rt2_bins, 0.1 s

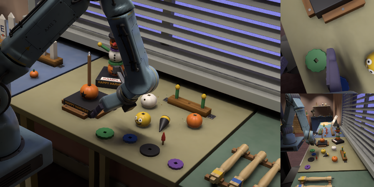R 411 -150 84, 15 63 -76, 97 -23 0, 72. Camera -616 -949 817, 73 50 -46, 58 -81 5

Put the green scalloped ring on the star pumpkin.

0 126 127 126 127 129 123 0
